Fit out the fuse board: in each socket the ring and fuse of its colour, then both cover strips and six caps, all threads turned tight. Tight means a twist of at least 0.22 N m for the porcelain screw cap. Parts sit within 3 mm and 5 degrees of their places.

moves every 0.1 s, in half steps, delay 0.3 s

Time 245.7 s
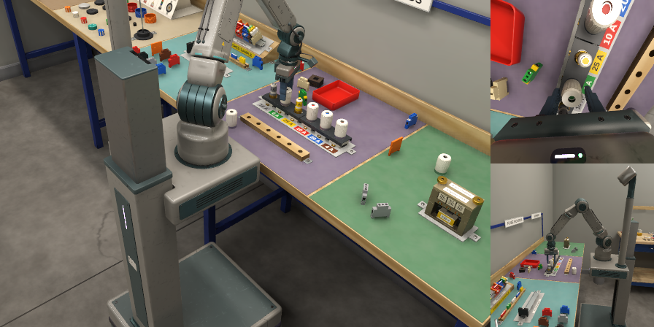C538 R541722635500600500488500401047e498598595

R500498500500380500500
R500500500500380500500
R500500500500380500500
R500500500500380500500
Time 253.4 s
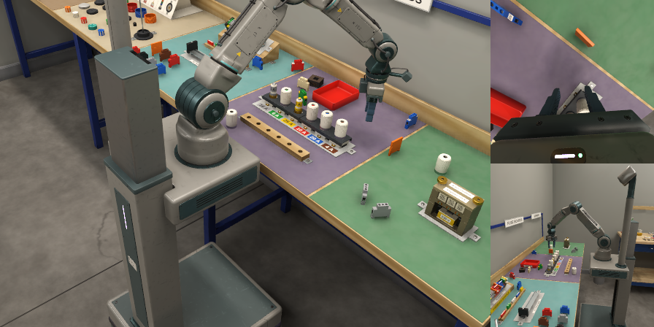C538 R612711584500600500504500400047e538608574

R605502422500430500500
R603502423498430499500
R599504428499430498500
R589508436501430498500
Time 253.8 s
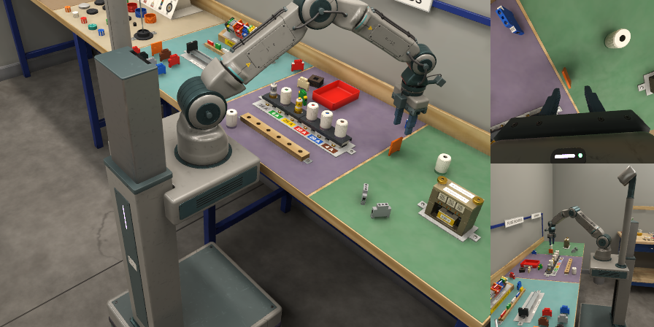C538 R632711569500600500548500412047e554621560

R566516450501430498500
R542524468501434498500
R520526487499458498500
R507524498499484498500
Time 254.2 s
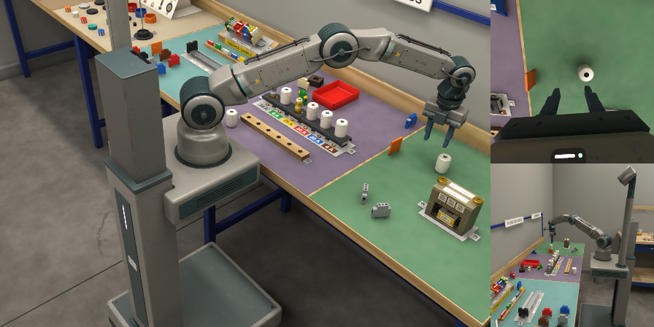C538 R653714553499600500589501454047e566643549

R501512502501496498500
R501504502
hold
R500500500
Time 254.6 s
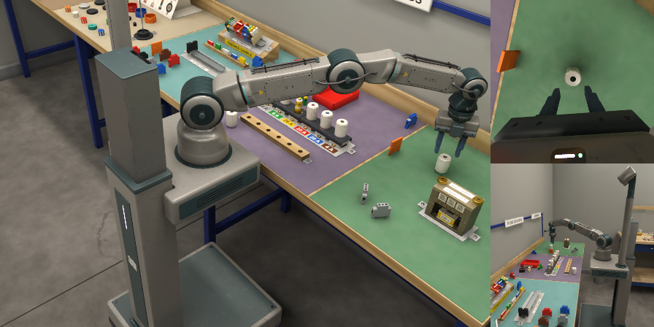C538 R656718552500600500596500472047e568650547

hold
B504500500
B509500500
B510500500
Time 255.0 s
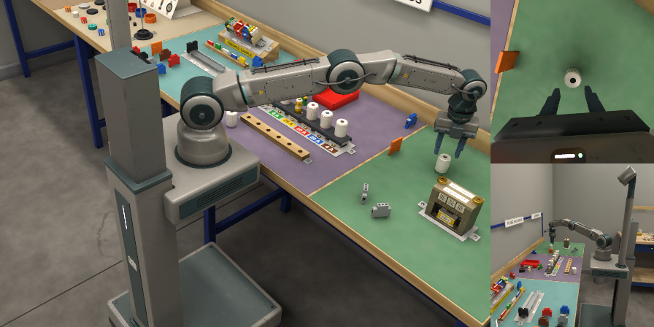C538 R656718552500600500596500472047e568650547

hold
hold
hold
hold
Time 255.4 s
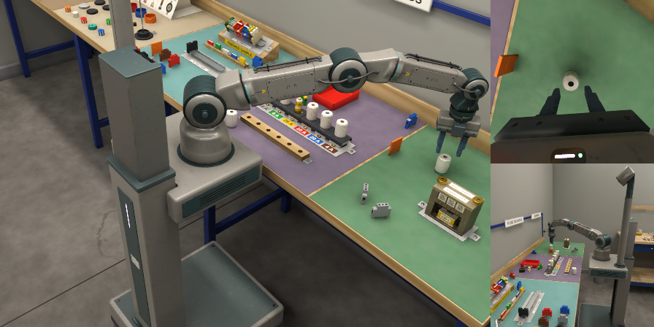C538 R658719554500600500596500472047e571650549

hold
hold
R498518506500500500507
R497536512
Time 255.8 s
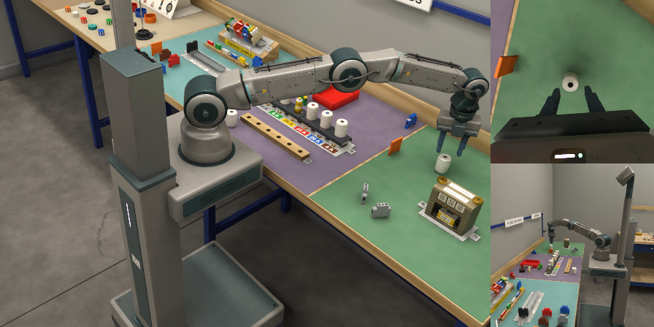C538 R658718554500600500596500472047e571650549

R497544510
R499538504
R500532500
R500524500
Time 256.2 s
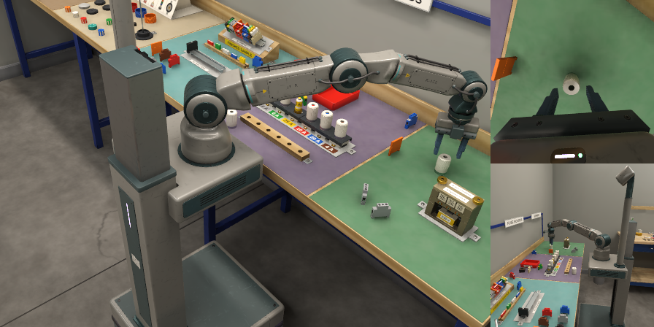C538 R658724555500600500596500472054e571651550

R500512500
hold
hold
R500500500500500500460
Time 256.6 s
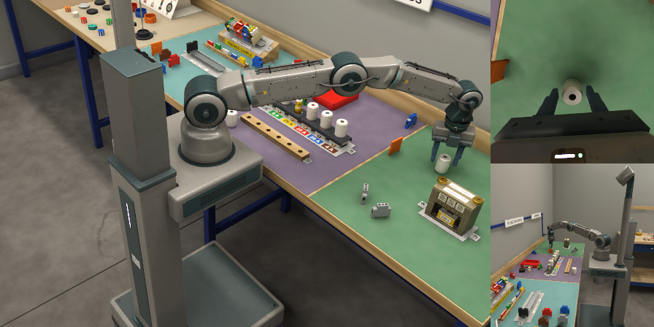C538 R658730555500600500596500472054e572654550

R500500500500500500460
R500500500500500500460
R500500500500500500490
R500496500500500500490
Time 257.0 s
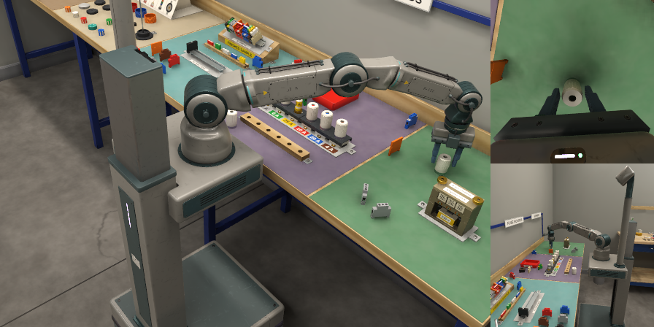C538 R658730555500600500596500472036e572654550

R500472500500500500490
R500440500500498500500
R495410503498484499500
R485394508498466499500
R459400526500446500500
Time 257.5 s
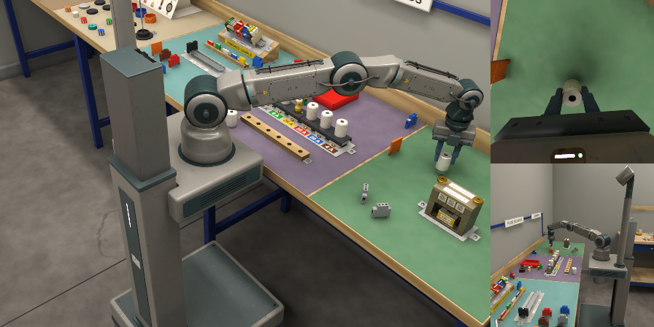C538 R658721555500600500596500474036e571651550

R433418545500432500500
R410450562500426500500
R397478569499426502500
R391496569499428502500
